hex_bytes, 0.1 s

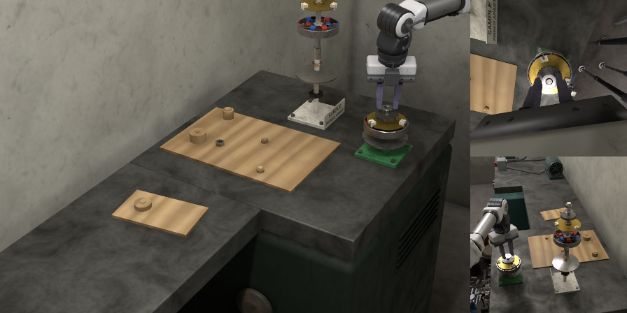R 343 856 1619, 1 99 11, 100 0 -10, 28. Base. Camera 1856, -2 52 85, 100 3 0

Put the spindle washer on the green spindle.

7FA803813800800800D89800800800
